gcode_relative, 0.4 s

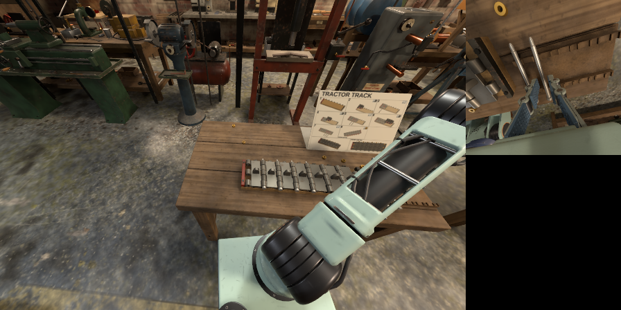R 247 -561 57, -19 4 -98, -16 -99 0, 23. Base. Camera -3 129 640, 64 -5 -77, -8 -100 0

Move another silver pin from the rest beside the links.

G91 G1 X-0.3 Y-0.5 Z-15.6
